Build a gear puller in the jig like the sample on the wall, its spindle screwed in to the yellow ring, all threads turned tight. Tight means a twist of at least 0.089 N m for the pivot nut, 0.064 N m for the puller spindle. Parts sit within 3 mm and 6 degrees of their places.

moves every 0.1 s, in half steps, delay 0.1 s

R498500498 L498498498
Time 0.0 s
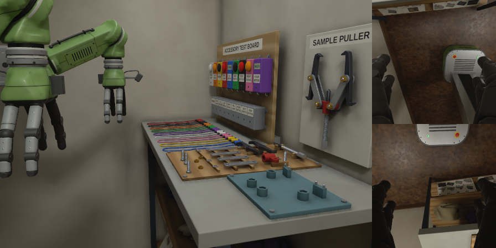C510 R435535370500600500488500599126t518426647i518574647m482574647r482426647e375497328 L443536480500600500512500401126t518574647i518426647m482426647r482574647e382496439

R509500491500502498500
R526502479501502494500
R549506467501504488500
R568508453500508484500
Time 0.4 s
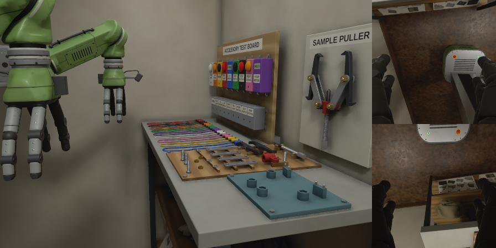C510 R441536366504600501490500599126t518426647i518574647m482574647r482426647e376499329 L443535480500600500512500401126t518574647i518426647m482426647r482574647e382496439

R568508453500508484500
R556506460501506486500 L500500500
R536504474501504490500
hold
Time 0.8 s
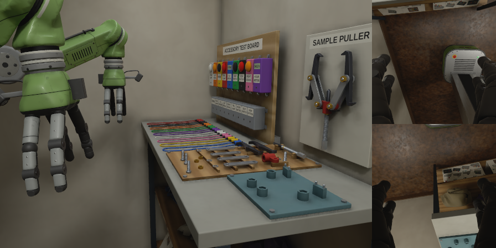C510 R453538358513599501494500600126t518426647i518574647m482574647r482426647e378504332 L444536480500600500512500401126t518574647i518426647m482426647r482574647e382496439

hold
hold
R498498498
hold
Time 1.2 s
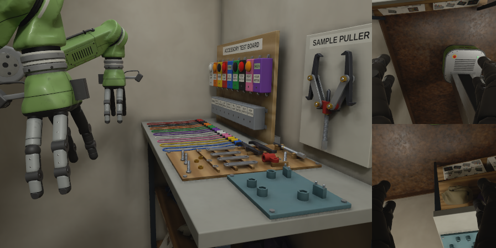C510 R453537358514599501494500600126t518426647i518574647m482574647r482426647e378504332 L443536480500600500512500401126t518574647i518426647m482426647r482574647e382496439

B501501500
B505505503
R498500500 B514512507
B524520512
B533528516
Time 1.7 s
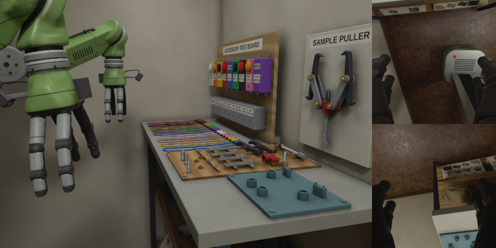C510 R456537361514599502493499600126t518426647i518574647m482574647r482426647e383504337 L444535483500600501513501401126t518574647i518426647m482426647r482574647e386496444

B540535520
B546540523
B550543525
B551545526
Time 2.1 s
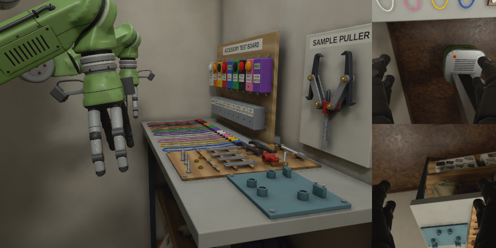C510 R473538385514599502487500599126t518426647i518574647m482574647r482426647e402504357 L454536506500600500519500402126t518574647i518426647m482426647r482574647e397496464

B550544525
B548542524
B545539523
B539534520
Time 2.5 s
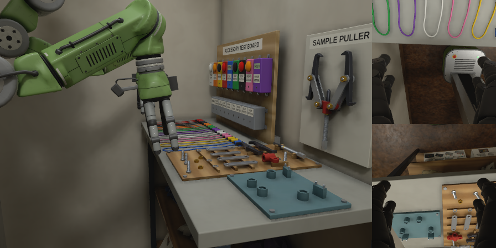C510 R490538414513599503480500598126t518426647i518574647m482574647r482426647e421504380 L463536534500600500526500403126t518574647i518426647m482426647r482574647e409496487

B532528516
B523520511
B514512507
hold
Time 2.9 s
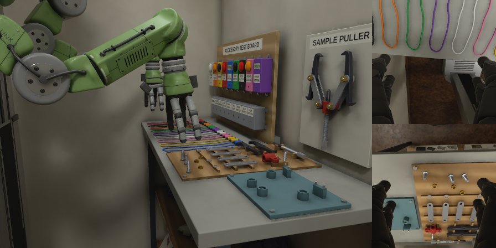C510 R500538433513599503476500597126t518426647i518574647m482574647r482426647e430504392 L467536551500600499530500405126t518574647i518426647m482426647r482574647e414496499

hold
hold
hold
hold
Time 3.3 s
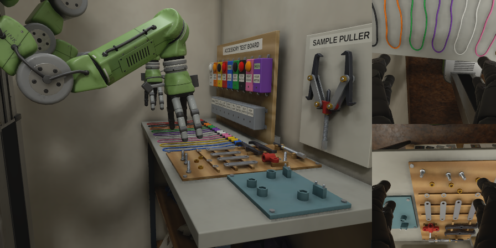C510 R499537432513599504476500597126t518426647i518574647m482574647r482426647e430504393 L466535550500600500530500405126t518574647i518426647m482426647r482574647e414496499

hold
hold
hold
hold
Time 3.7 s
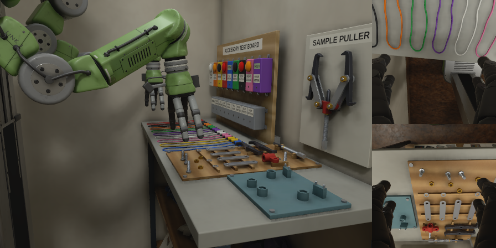C510 R500538433513599503476500597126t518426647i518574647m482574647r482426647e430504393 L467536551500600500530500405126t518574647i518426647m482426647r482574647e414496499

R506490499500506500500t500502500i500499500m500499500r500501500
R519484506500516500500t500507500i500493500m500493500r500507500
R540492518498532502500t500512500i500488500m500488500r500512500
R555508527496546502500t500511500i500489500m500489500r500511500
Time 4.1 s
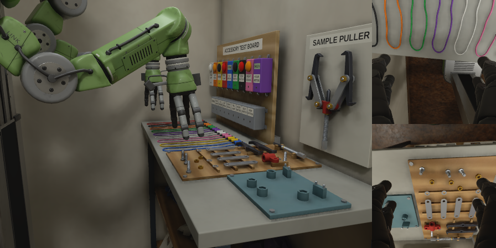C510 R502536434513599502483500599121t518431647i518569647m482569647r482431647e435503396 L467535550500600500530500405126t518574647i518426647m482426647r482574647e414496499

R565518532494556501500t500508499i500490499m500490499r500510499
R569520531494558499500t500505500i500489500m500489500r500511500
R569520531496558498500t500505500i500489500m500489500r500511500
R569520529496558496500t500506500i500488500m500488500r500512500
